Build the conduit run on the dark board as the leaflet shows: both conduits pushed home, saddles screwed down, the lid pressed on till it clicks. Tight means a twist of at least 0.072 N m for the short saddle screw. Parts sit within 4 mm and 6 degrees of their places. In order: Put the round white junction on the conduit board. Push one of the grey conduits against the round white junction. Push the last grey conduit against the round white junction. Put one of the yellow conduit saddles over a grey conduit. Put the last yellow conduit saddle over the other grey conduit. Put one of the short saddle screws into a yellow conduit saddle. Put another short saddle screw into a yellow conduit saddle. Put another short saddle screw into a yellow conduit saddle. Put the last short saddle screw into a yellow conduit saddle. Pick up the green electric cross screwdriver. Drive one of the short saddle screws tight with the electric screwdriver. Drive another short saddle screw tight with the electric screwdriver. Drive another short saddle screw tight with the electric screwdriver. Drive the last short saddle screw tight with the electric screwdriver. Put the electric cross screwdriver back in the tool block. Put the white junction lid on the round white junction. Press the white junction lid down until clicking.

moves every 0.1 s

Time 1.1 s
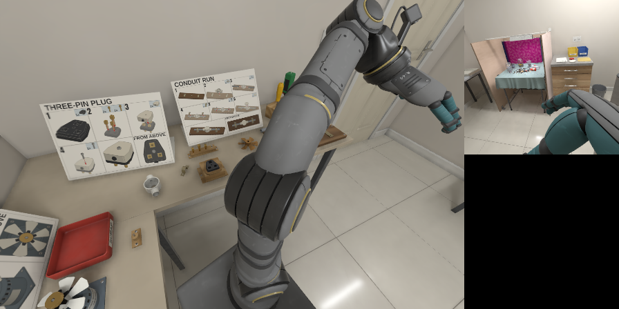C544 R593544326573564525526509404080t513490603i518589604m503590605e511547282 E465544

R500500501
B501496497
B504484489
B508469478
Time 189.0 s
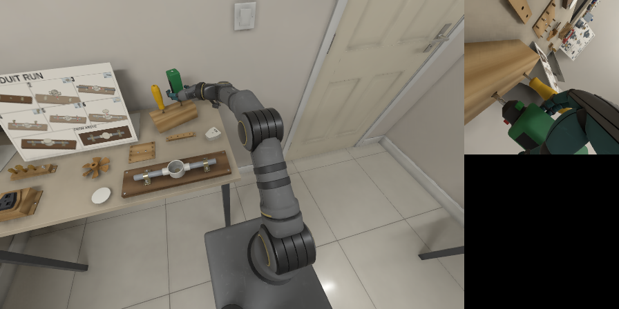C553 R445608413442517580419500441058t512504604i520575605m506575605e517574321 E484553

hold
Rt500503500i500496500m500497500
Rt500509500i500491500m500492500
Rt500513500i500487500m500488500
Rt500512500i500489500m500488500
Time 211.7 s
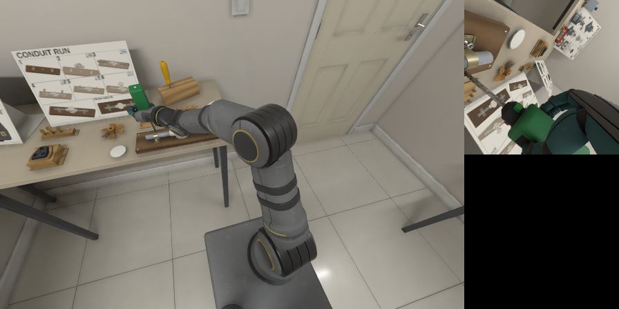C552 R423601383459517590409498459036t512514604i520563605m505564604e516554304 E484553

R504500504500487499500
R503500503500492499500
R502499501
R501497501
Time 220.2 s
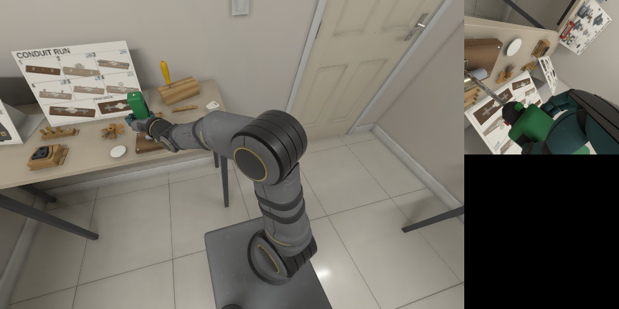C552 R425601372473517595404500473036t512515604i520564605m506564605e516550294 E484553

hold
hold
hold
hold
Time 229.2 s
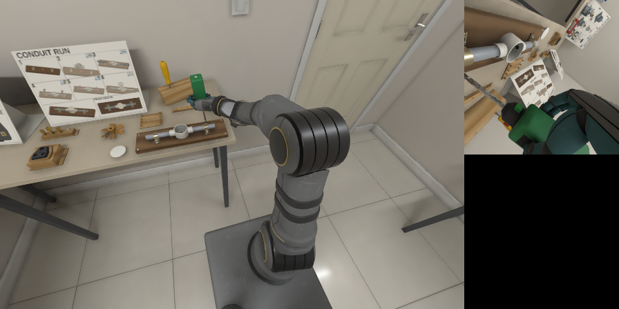C552 R472600396474518595404501473036t510515604i520564605m505564605e529548295 E484553

hold
R500496500
R500497500
hold
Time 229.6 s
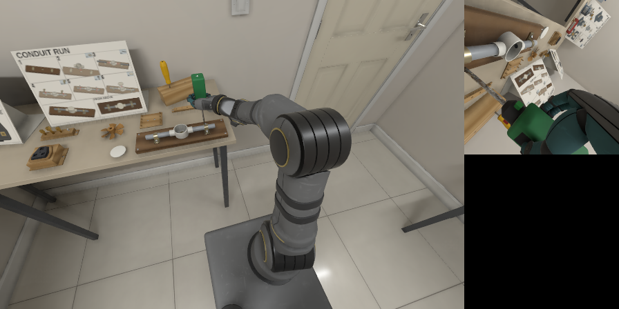C552 R472599396474518595404501473036t513515604i520564605m506564605e529548294 E484553

hold
hold
R503499501
R504500503
R504501503
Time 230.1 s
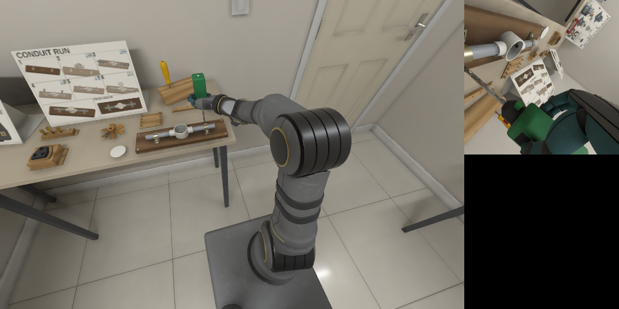C552 R473599396474518595404501473036t513515604i520564605m506564605e530548295 E484553

R503502502
R501502501t500525493m499490497
R501502500
hold
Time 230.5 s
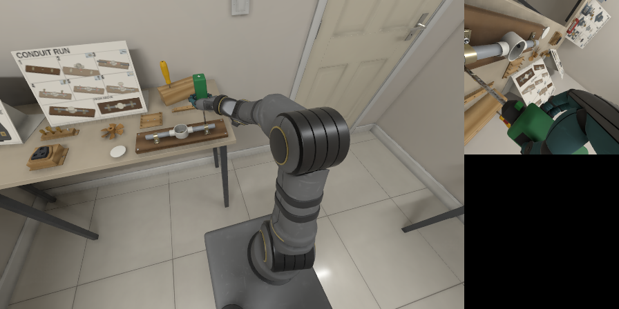C552 R473600397474518595404501473036t513515604i520564605m506564605e530548295 E484553

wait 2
R501501500
R501502500
R501503500
R500503500
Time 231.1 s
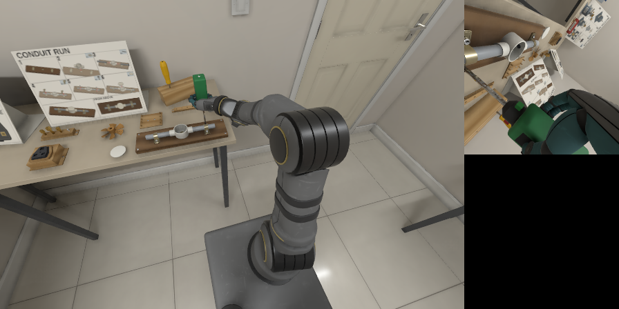C552 R473600397474517595404500473036t512515604i520564605m505564605e530548296 E484553

R500503501
R500503501
hold
hold
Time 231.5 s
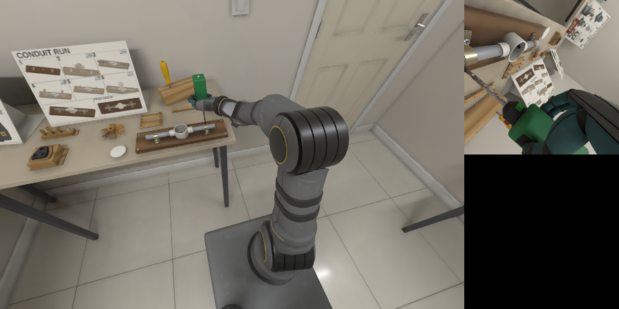C552 R473600397474517595404500473036t511515604i520564605m505564605e529548296 E484553

hold
hold
R501503501
hold
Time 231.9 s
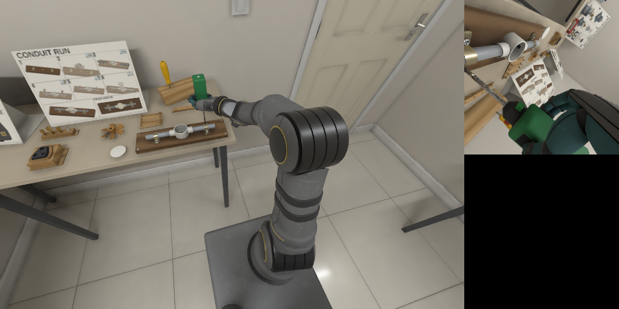C552 R473600397474517595404500473036t511515604i519564605m505564605e529548296 E484553

hold
hold
hold
hold
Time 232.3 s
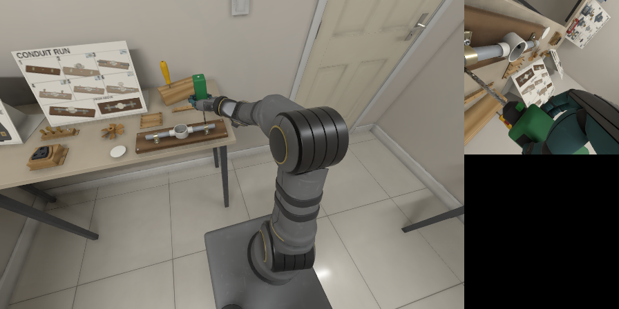C552 R473600397474517595404500473036t511515604i519564605m505564605e529548296 E484553

hold
hold
R501503501
hold
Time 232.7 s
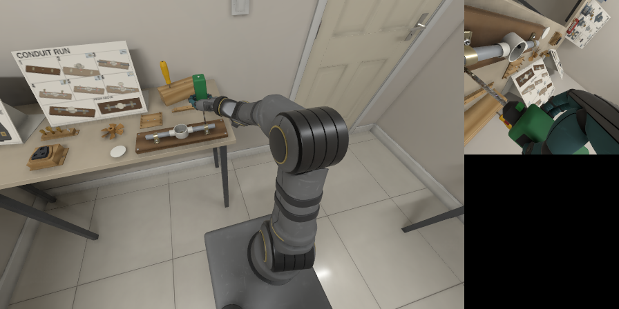C552 R473600397474517595404500473036t511515604i519564605m505564605e529548296 E484553

hold
R501503500
hold
hold
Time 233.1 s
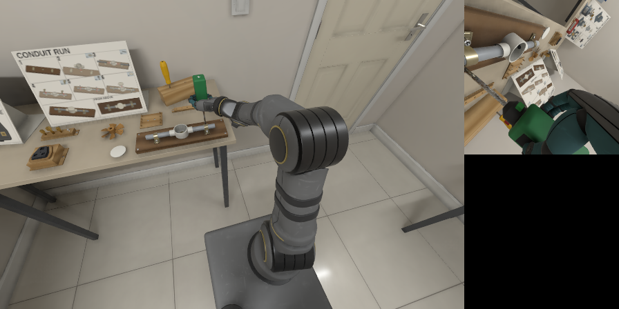C552 R473601397474517595404500473036t511515604i519564605m505564605e529548296 E484553

hold
hold
hold
R501503501
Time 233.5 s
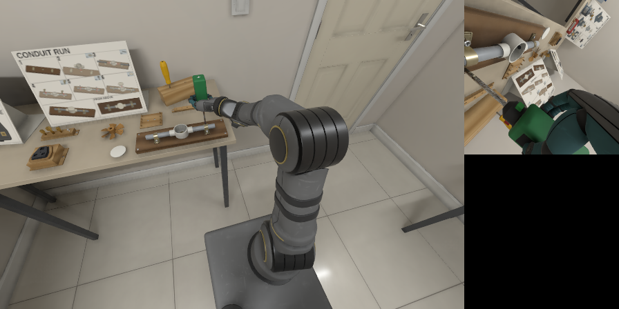C552 R473601397474517595404500473036t511515604i519564605m505564605e529548296 E484553

hold
hold
hold
Rt503524494m500489497
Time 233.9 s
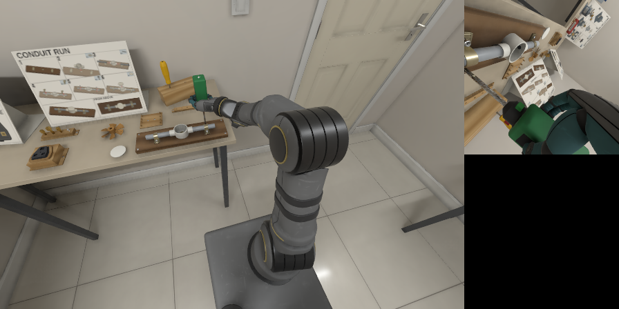C552 R473601397474517595404500473036t511515604i519564605m505564605e529548296 E484553

hold
R501503501
hold
R500504501
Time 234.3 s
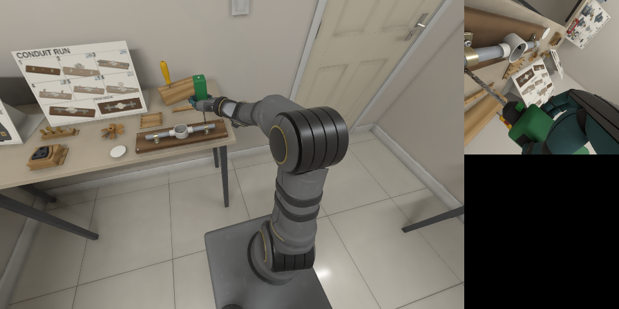C552 R473601397474517595404500473036t511515604i519564605m505564605e529548296 E484553

hold
hold
hold
hold
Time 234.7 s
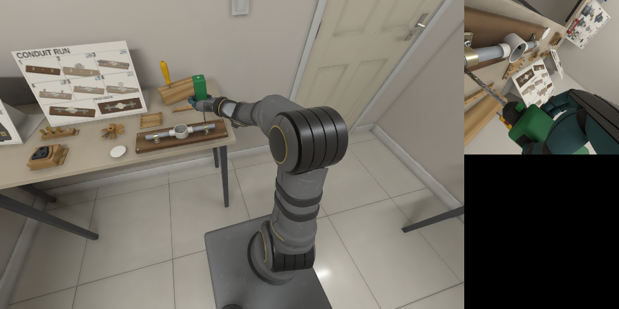C552 R473601397474517595404500473036t511515604i519564605m505564605e529548296 E484553

hold
hold
hold
hold
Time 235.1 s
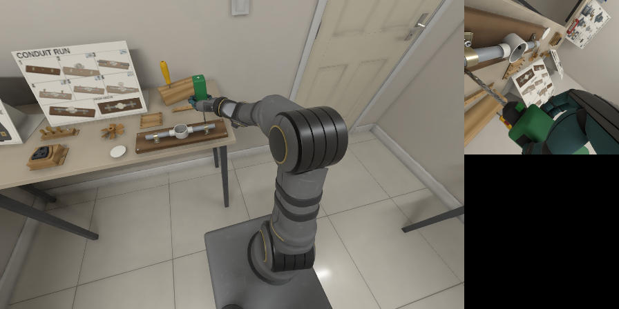C552 R473601397474517595404500473036t511515604i519564605m505564605e529548296 E484553

hold
R501504501
hold
hold
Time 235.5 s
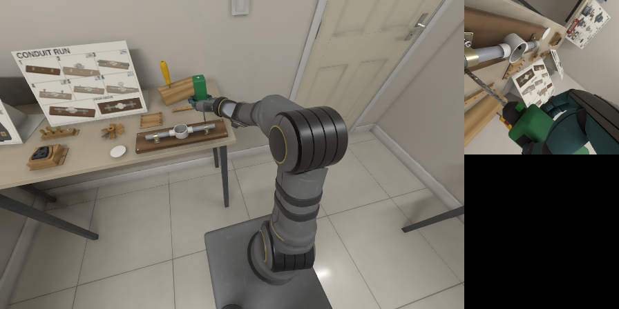C552 R473601397474517595404500473036t511515604i519564605m505564605e529548297 E484553

hold
hold
hold
R501504501
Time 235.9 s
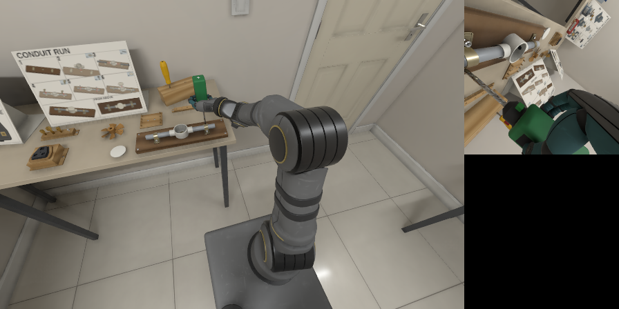C552 R473601397474517595404500473036t511515604i519564605m505564605e529548297 E484553

hold
hold
hold
hold
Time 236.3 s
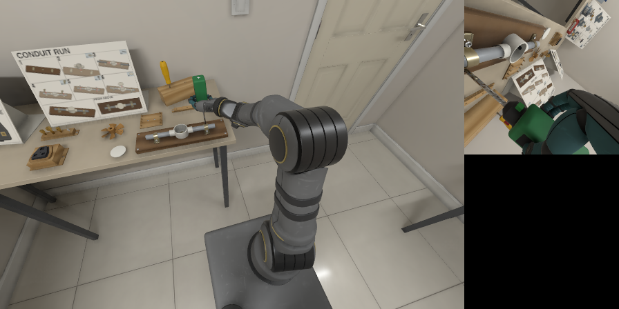C552 R473601397474517595404500473036t511515604i519564605m505564605e529548297 E484553

hold
hold
hold
Rt504524494
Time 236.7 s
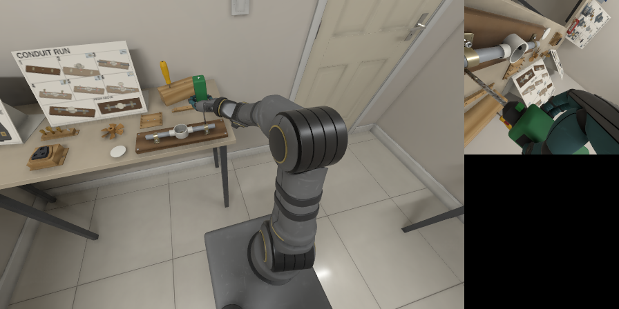C552 R473601397474517595404500473036t511515604i519564605m505564605e529548297 E484553

hold
hold
hold
hold
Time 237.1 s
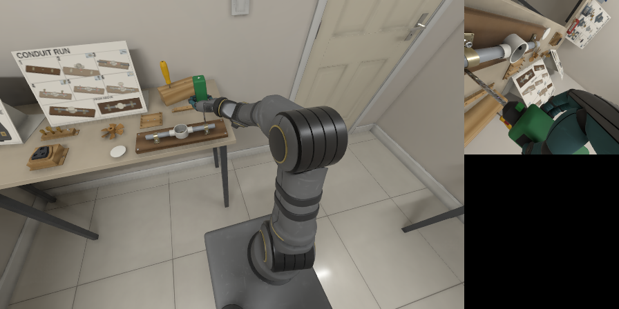C552 R473601397474517595404500473036t511515604i519564605m505564605e529548297 E484553

hold
hold
hold
hold
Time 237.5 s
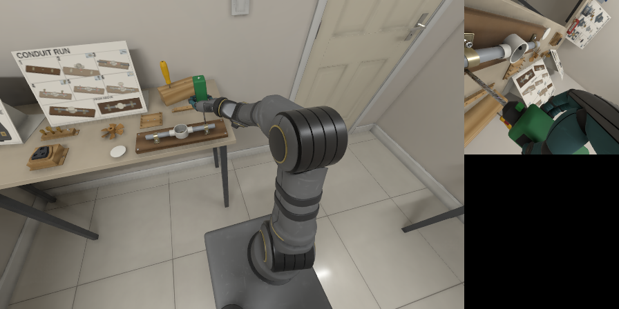C552 R473601397474517595404500473036t512515604i519564605m505564605e529548297 E484553

hold
hold
hold
hold
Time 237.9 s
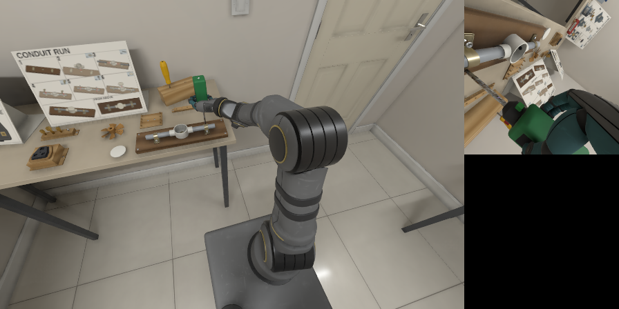C552 R473601397474517595404500473036t512515604i519564605m505564605e529548297 E484553

hold
hold
hold
hold
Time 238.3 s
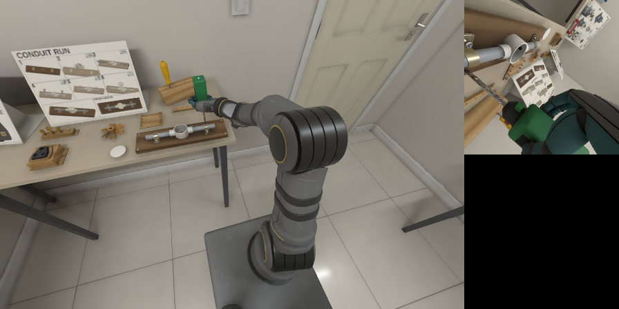C552 R473601396473517595404500473036t512514604i519563605m505564605e529548297 E484553

hold
hold
hold
Rt504526493i499488498
